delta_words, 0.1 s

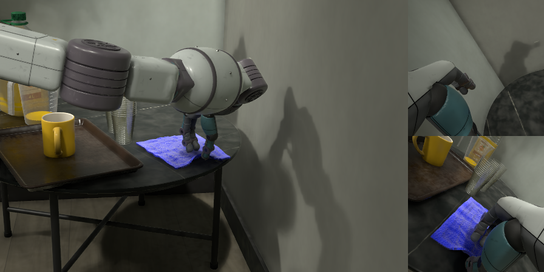R 7 564 1472, -5 99 9, -68 -10 73, 31, tips 21 32 153, 30 83 154, 6 83 154. L -423 145 1779, 10 99 10, -71 14 -69, 119, tips 21 14 152, 30 -130 154, 6 -130 154. Camera 1001, 1 34 94, 100 -4 0

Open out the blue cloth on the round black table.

R right 1 up 1 close 1t500500500i500499500m500500500 L right 0
